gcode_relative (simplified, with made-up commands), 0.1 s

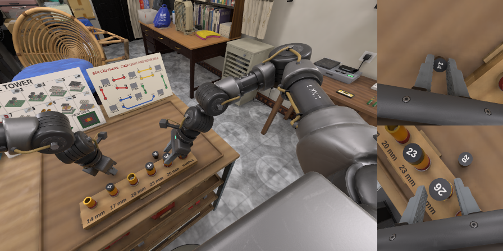R 460 -123 94, 18 51 -84, 94 -34 0, 44. L 535 92 41, 13 -16 -98, -77 -64 0, 20. Base. Camera 122 -38 598, 63 -33 -71, -46 -89 0

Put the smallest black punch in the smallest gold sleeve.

T1 G91 G1 X0.0 Y0.0 Z4.0
T2 G91 G1 X0.0 Y0.0 Z4.0 A0.0 B0.0 C0.0 S0.5
